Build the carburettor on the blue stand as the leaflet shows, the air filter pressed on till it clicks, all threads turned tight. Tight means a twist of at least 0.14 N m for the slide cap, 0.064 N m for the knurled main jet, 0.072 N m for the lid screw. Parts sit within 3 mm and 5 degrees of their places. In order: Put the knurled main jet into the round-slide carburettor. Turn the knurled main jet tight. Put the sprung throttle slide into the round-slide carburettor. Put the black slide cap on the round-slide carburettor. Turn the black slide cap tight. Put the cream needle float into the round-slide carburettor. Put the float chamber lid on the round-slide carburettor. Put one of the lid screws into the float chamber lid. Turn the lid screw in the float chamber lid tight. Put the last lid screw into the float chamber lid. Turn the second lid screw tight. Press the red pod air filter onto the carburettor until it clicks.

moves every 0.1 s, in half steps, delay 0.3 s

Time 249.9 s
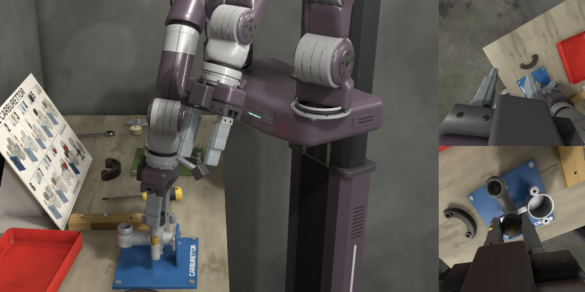C523 R467665543488599502525501597035e487559590 L491611498474591467421500562049e541518562

R500494502
hold
R498500502503476497500
R500500502507434496500
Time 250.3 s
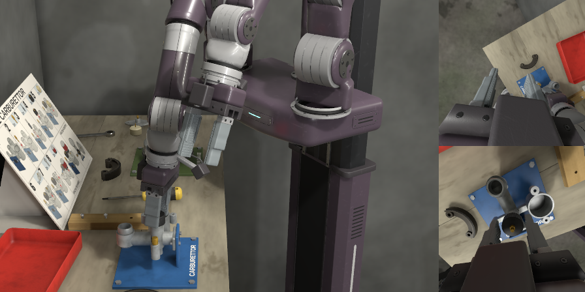C523 R467665543487599501525502597046e487558590 L491611498474591467421500562049e541518562

R500500502509402496500
R500498502511392495500
R501498504511390495500
R501500504511390493500
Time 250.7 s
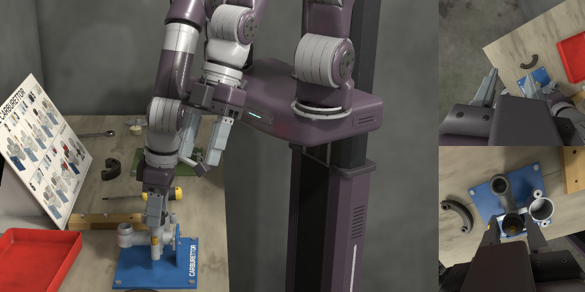C523 R467665543488599502504499600046e486559590 L491611498474591467421500562049e541518562

R500500502509390494500
R500498502509388496500
R501498504507388496500
R503500503507390496500
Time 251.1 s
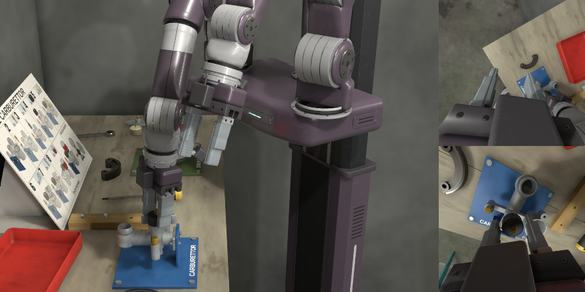C523 R467665543491600501432493573046e486559590 L492611498474591467421500562049e541518562

R501500504507388496500
R500500502507390496500
R500500502507390496500
R500500502505388495500
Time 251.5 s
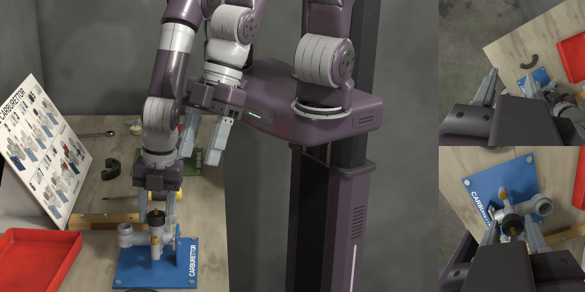C523 R467665543493600500401493510046e485559590 L491611498474591467421500562049e541518562

R501500504503388495500
R501498504503388497500
R501498504503390497500
R500500502503388497500
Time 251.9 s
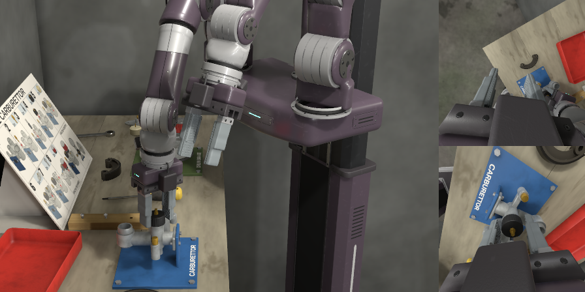C523 R467666543495600501431497428046e484559590 L491611498474591467421500562049e541518562

R500500502501390496500
R500498502501390496500
R500498502502390498500
R500500502500388498500
